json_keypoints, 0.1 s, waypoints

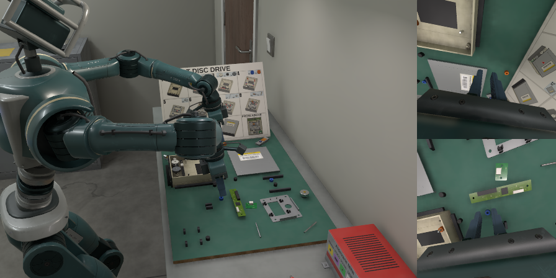R 451 -237 50, 16 -6 -99, -35 -94 0, 22. L 594 6 83, 19 -8 -98, 40 92 0, 19. Base. Camera -63 -1109 762, 42 78 -47, 87 -49 -3
{"right": {"points": [431.8, -229.6, 168.1, 458.4, -217.3, 49.8, 443.5, -257.1, 50.0]}, "left": {"points": [571.8, 15.5, 200.0, 602.1, 23.4, 82.6, 586.7, -12.0, 82.6]}, "base": [0.0, 0.0, 0.000]}

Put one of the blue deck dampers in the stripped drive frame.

{"right": {"points": [430.8, -230.2, 168.0, 458.2, -217.6, 50.0, 443.7, -257.5, 50.0]}, "left": {"points": [604.2, 56.4, 181.2, 641.6, 67.5, 66.1, 632.6, 30.0, 66.0]}, "base": [-0.3, 0.0, 0.000]}
